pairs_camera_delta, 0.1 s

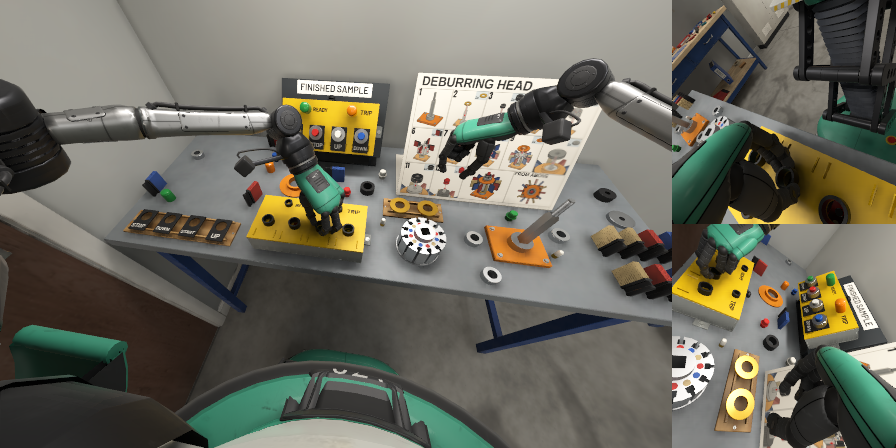R 268 -121 509, 0 58 81, -87 -40 29, 16, tips 15 25 124, 15 68 126, 6 44 74, -10 40 66, -21 39 60. L -38 2 514, -5 58 81, -73 -58 37, 18, tips 16 -31 124, 23 -63 125, 5 -66 125, -10 -43 56, -19 -33 62. Base. Head 9 49. Camera 487, -1 -59 -81

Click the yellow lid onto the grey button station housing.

R: position x=+0 y=+0 z=+0 grip=-1 thumb thumb_x=+0 thumb_y=+0 thumb_z=+0 index index_x=+0 index_y=+0 index_z=+0 middle middle_x=+0 middle_y=+0 middle_z=+0 ring ring_x=+0 ring_y=+0 ring_z=+0 little little_x=+0 little_y=+0 little_z=+0 | L: position x=+0 y=-1 z=-1 rotation rx=+0.2 ry=-0.1 rz=+0.0 grip=-15 thumb thumb_x=+0 thumb_y=-18 thumb_z=-6 index index_x=-2 index_y=+8 index_z=-3 middle middle_x=+0 middle_y=+12 middle_z=-5 ring ring_x=+0 ring_y=+0 ring_z=+0 little little_x=+1 little_y=+0 little_z=+0 | base forward=+0 left=+0 turn_left=+0.0 | head pan=-0.1 tilt=-0.1
